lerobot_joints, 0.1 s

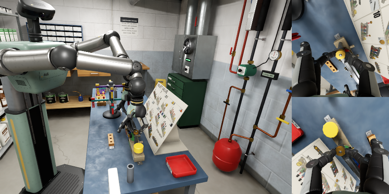R joints 101 5 -120 47 -76 27 -48, 688 -124 120, 1 0 -100, -100 -1 -1, 19, tips 0 -19 144, 23 83 143, 0 18 146, -23 78 145. L joints 114 7 -128 83 -59 28 -20, 589 58 120, 0 1 -100, 100 -10 0, 21, tips 0 21 144, 23 -85 143, 0 -18 146, -23 -81 144. Torso joints 740. Base. Camera 881 -814 564, -20 92 -35, 97 23 5
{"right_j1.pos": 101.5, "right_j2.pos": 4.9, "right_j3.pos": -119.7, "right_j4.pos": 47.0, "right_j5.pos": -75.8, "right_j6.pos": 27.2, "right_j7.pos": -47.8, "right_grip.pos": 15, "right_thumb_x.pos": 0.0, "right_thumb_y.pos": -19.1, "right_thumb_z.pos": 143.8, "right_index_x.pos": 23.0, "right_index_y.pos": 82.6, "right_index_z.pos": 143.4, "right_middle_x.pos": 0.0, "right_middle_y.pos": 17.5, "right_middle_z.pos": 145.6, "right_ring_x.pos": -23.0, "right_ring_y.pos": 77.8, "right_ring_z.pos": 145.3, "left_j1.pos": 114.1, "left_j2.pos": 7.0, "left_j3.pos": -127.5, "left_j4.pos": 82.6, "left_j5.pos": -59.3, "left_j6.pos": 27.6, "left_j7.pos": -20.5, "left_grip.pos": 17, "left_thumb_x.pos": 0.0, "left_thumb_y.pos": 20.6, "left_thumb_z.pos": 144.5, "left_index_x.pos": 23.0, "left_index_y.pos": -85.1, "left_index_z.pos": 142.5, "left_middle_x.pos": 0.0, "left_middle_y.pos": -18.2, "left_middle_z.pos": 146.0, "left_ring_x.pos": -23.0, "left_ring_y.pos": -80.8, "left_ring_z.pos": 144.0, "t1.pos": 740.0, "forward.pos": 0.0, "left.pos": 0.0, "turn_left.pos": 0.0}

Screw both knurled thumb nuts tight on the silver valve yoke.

{"right_j1.pos": 101.6, "right_j2.pos": 5.0, "right_j3.pos": -119.4, "right_j4.pos": 47.2, "right_j5.pos": -75.8, "right_j6.pos": 26.9, "right_j7.pos": -47.1, "right_grip.pos": 3, "right_thumb_x.pos": 0.0, "right_thumb_y.pos": 11.3, "right_thumb_z.pos": 127.3, "right_index_x.pos": 23.0, "right_index_y.pos": 82.3, "right_index_z.pos": 143.6, "right_middle_x.pos": 0.0, "right_middle_y.pos": -26.4, "right_middle_z.pos": 116.7, "right_ring_x.pos": -23.0, "right_ring_y.pos": 77.9, "right_ring_z.pos": 145.3, "left_j1.pos": 113.9, "left_j2.pos": 7.1, "left_j3.pos": -127.2, "left_j4.pos": 82.4, "left_j5.pos": -59.7, "left_j6.pos": 27.5, "left_j7.pos": -19.0, "left_grip.pos": 7, "left_thumb_x.pos": 0.0, "left_thumb_y.pos": 21.2, "left_thumb_z.pos": 143.9, "left_index_x.pos": 23.0, "left_index_y.pos": -86.4, "left_index_z.pos": 142.1, "left_middle_x.pos": 0.0, "left_middle_y.pos": -18.2, "left_middle_z.pos": 146.0, "left_ring_x.pos": -23.0, "left_ring_y.pos": -81.4, "left_ring_z.pos": 143.7, "t1.pos": 740.1, "forward.pos": 0.0, "left.pos": 0.0, "turn_left.pos": 0.0}
